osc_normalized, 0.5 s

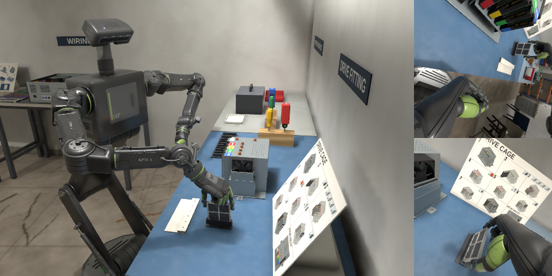R 622 -108 86, -3 13 -99, 94 35 1, 52, tips 15 2 124, 15 93 127, 6 44 65, -10 40 58, -21 40 52. L 257 96 112, -1 -100 4, -53 4 85, 0, tips 15 -44 124, 21 -54 126, 4 -51 125, -13 -51 121, -28 -53 109. Base. Camera 1088 -865 676, -52 77 -37, 84 55 -3

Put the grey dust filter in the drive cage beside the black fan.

[0.006, -0.011, 0.119, -0.120, -0.040, -0.002, 0.23, 0.000, 0.000, 0.000, 0.000, 0.000, 0.000, 0.000, 0.006, -0.009, 0.002, 0.006, -0.007, -0.003, 0.008, -0.003, 0.000, -0.002, 0.000, 0.000, 0.000, 0.000, 1.00, 0.000, 0.000, 0.000, 0.000, 0.000, 0.000, 0.000, 0.000, 0.000, 0.000, 0.000, 0.000, 0.000, 0.000, 0.000, 0.000, 0.000, 0.000]
